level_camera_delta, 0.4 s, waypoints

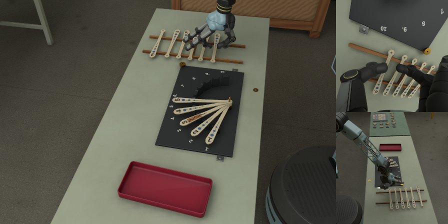R 167 941 1314, -16 99 -2, -98 -16 -12, 19, tips 0 -22 158, 30 125 157, 0 20 160, -30 124 158. Camera 1008, -2 71 70, 100 4 0

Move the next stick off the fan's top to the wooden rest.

R487479392500450499501t500499500i500500500m500500500r500500500
